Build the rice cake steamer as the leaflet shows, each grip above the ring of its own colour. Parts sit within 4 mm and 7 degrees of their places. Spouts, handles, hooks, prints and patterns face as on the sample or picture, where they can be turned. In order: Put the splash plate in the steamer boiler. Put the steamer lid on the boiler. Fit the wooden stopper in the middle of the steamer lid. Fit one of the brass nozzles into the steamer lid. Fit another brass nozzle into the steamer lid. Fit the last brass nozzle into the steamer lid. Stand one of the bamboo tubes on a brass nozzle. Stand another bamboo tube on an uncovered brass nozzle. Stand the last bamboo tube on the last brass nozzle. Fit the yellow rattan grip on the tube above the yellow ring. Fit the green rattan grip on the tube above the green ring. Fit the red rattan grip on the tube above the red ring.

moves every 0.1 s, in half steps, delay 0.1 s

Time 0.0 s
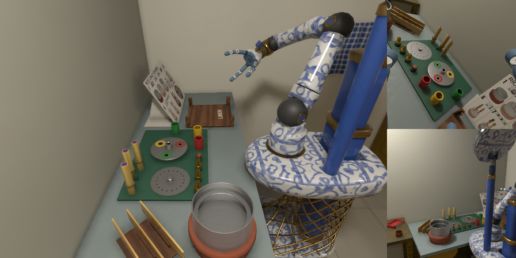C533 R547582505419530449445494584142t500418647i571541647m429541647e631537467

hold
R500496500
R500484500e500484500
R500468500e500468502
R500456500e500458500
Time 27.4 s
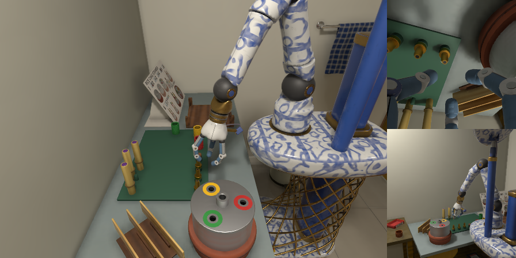C533 R505629406475596489472482406042t500471647i525514646m475515646e565502430

R481544600507508491500
R481544598509508485500
R479544598508510479500
R479544598508510477500e436534527
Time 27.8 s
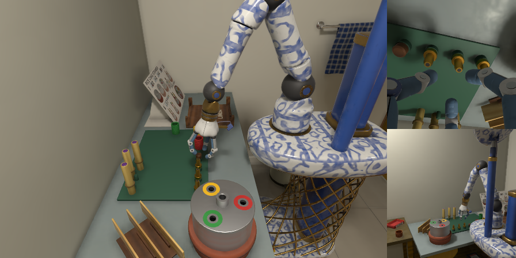C533 R501639428485599496465491407042t500471647i525514646m475515646e552507437

R481546594506508477500e438538529
R484550583503506482500e438544533
R489548565501504488500
R493536541
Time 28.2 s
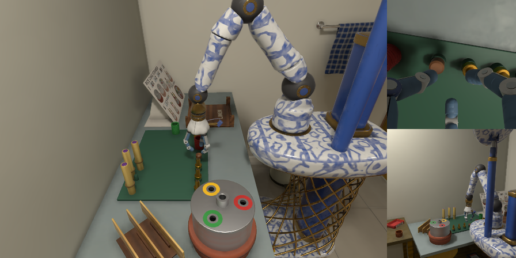C533 R498650447499600499460498408042t500471647i525514646m475515646e539516444

R496522520
hold
hold
hold
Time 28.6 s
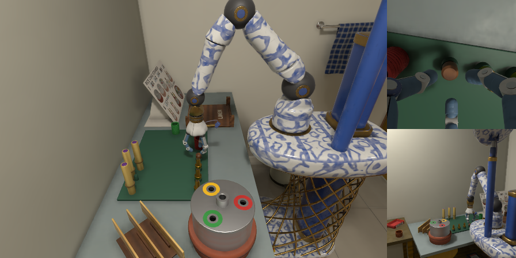C533 R498652448498600499460499408042t500471647i525514646m475515646e537518445

hold
R504508502502500498500
R506518504
R504528504
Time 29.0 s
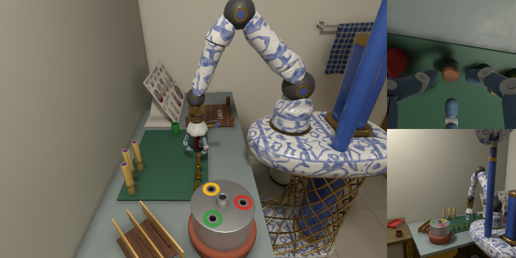C533 R498654449499600500460500408042t500471647i525514646m475515646e536519445

R504532502t500503500i498499500m502499500
R502528500t500505500i496498500m504498500
R500520500
R500510500t500505500i496498500m504498500
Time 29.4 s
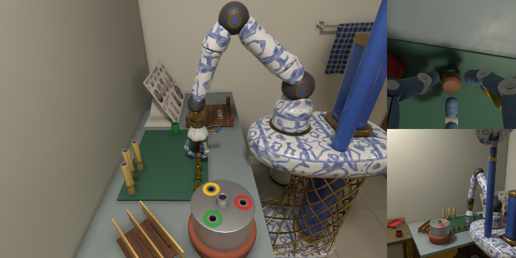C533 R499660449499600500460500408035t500475646i522513646m477513646e532523446

Rt500505500i497498500m504498500
Rt500505500i497498500m504498500
Rt500505500i497498500m504498500
Rt500505500i497498500m504497500
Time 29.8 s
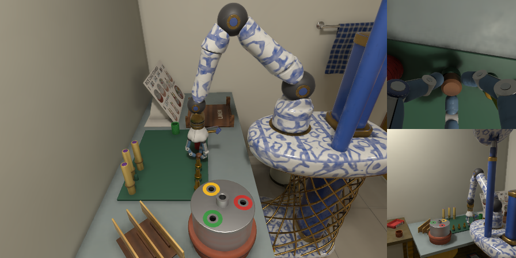C533 R499660449499600500460500408026t500480647i519511646m481511647e532523446

Rt500499500i496498501m499500500
Ri496498500
R498498500t500508497i493496497m509494496
R498494502500502502500t500521490i479488486m525486486
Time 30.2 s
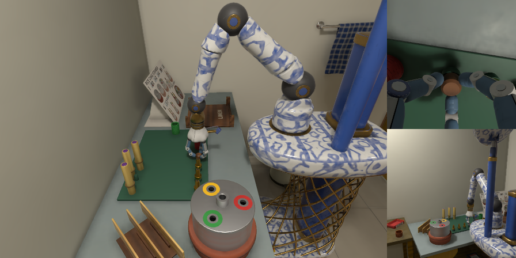C533 R499660449499600500460500408024t500481647i516509647m481511647e532523446

R498484502t500526486i473485480m531482479
R500472498500500500500
R501446486
R504424470502496500500
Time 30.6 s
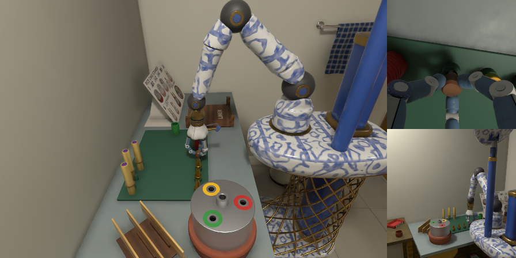C533 R498654448499600500459500409020t500483646i515508645m483511646e536519445

R510418445502492500500t500525486i473485480m530481478
R512426423500490500500t500528483i470483476m534479474
R515440409500488498500t500530480i467481472m536477469
R517452402500488498500t500531479i465481470m538476467
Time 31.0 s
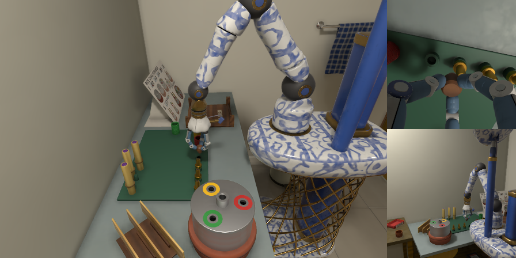C533 R501638433498600501466500406020t500483646i515508645m483511646e549509436

R516458398500488498500
R516458398500488500500
R516456396498486500500
R516458396498486500500t500528483i468482475m535477472
